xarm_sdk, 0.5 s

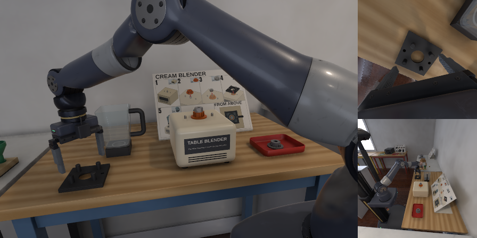R 466 485 65, -1 0 -100, 67 -74 0, 110. Camera -112 303 335, 94 -18 -29, -20 -98 -5
arm.set_servo_cartesian([465.9, 484.9, 64.6, -179.7, 0.2, 42.1])
arm.set_gripper_position(850)

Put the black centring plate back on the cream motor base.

arm.set_servo_cartesian([467.1, 484.9, 33.1, -179.7, 0.2, 42.1])
